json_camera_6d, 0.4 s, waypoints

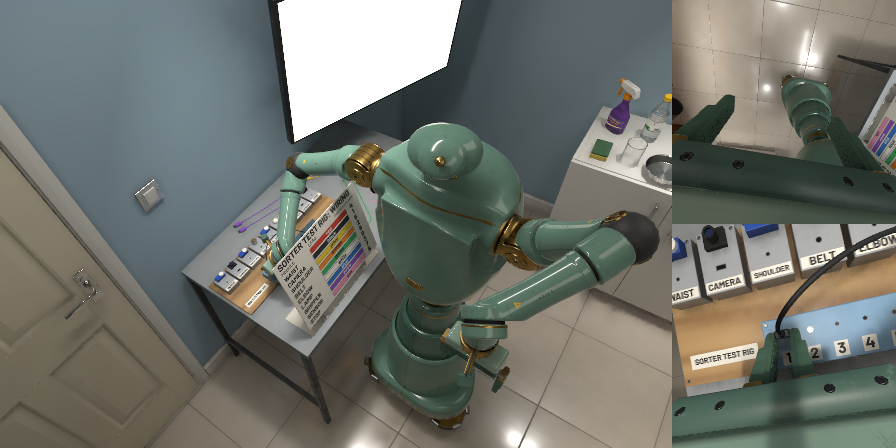R -238 163 1759, -31 36 88, 59 -66 47, 15. L 281 304 1002, 10 63 77, -76 -45 47, 110. Base. Camera 1487, -10 -63 -77
{"right": {"position": [-0.238, 0.163, 1.759], "rotation": [-0.747, -0.665, 0.004, 0.587, -0.656, 0.473], "gripper": 0.015}, "left": {"position": [0.281, 0.304, 1.002], "rotation": [-0.641, 0.630, -0.438, -0.761, -0.450, 0.467], "gripper": 0.110}, "base": [0.000, 0.000, 0.000]}

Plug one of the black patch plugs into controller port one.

{"right": {"position": [-0.237, 0.168, 1.768], "rotation": [-0.748, -0.663, 0.010, 0.588, -0.656, 0.473], "gripper": 0.000}, "left": {"position": [0.281, 0.303, 1.002], "rotation": [-0.641, 0.630, -0.438, -0.761, -0.449, 0.467], "gripper": 0.110}, "base": [0.000, 0.000, 0.000]}
